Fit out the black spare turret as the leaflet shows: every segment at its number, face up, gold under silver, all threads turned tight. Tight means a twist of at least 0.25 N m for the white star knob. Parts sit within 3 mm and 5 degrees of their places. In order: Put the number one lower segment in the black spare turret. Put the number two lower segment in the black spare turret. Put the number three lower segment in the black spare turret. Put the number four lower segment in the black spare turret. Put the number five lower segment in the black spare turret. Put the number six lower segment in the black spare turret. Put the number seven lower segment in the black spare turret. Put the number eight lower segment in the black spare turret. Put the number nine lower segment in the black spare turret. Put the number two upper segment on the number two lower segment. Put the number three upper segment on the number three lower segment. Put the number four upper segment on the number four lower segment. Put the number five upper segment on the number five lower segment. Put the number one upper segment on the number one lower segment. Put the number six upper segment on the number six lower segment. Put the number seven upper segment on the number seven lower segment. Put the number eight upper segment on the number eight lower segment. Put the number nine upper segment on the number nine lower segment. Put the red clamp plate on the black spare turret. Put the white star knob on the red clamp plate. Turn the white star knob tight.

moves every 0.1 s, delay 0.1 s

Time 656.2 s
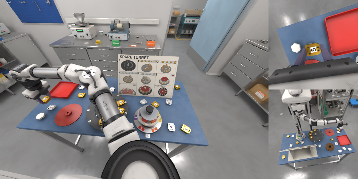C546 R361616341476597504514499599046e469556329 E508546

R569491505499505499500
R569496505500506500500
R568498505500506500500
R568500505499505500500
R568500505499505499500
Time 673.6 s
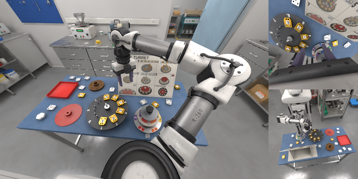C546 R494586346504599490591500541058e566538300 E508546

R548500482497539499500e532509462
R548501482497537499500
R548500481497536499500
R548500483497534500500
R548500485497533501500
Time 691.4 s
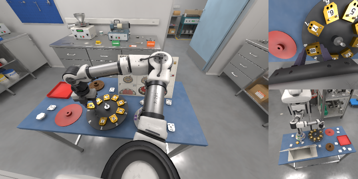C546 R434617328499600500600501509046e525548330 E508546

R499505501
R499505500
R500505500
R501505500
R501505500
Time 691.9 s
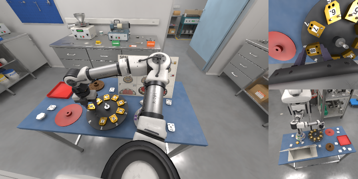C546 R434620329500600500600500509046e524549331 E508546

R500506500
R500505500
R500505500
R500505500
R500506500
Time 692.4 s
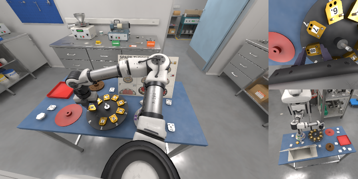C546 R434624329500600500600500509046e524551332 E508546

R500505500
R500505500
R500505500
R500505500
R500504500
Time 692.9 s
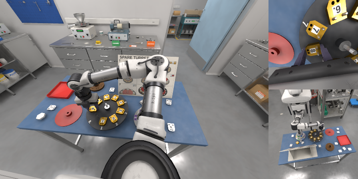C546 R434626329500600500600500509046e524552332 E508546

hold
R500500500
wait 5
R500500500500500500512
hold
hold
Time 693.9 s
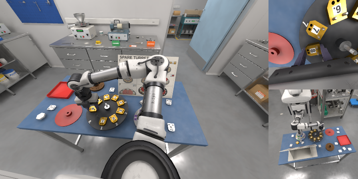C546 R434626329500600500600500509046e524552332 E508546

hold
hold
R500494500
R501485500500499500500
R505471501500497500500
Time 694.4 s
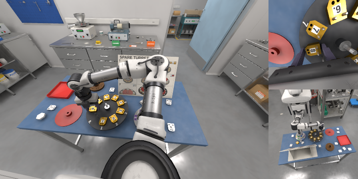C546 R434625328500600500600500509058e524551331 E508546

R511459502500493500500
R524457504500485500500
R537463505500478500500
R550477507500470500500
R559489509500464500500
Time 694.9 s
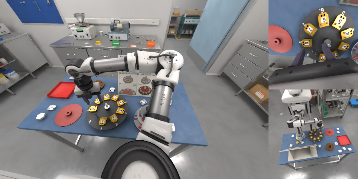C546 R446605330500600500594500534058e540546324 E508546

R564497509500460500500e558528475
R565500509500459500500e555531471
R565501509500459500500
R566501509500459500500e547520459
R566501509500459499500e543510454
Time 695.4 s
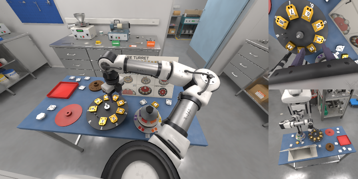C546 R480604335499600500547500588058e569559307 E508546

R566501509500460499500e537499450
R565502509500460500500e532504451
R565505510500459500500e526501452
R564513510501460500500e521510457
R561521509501462499500e519521462
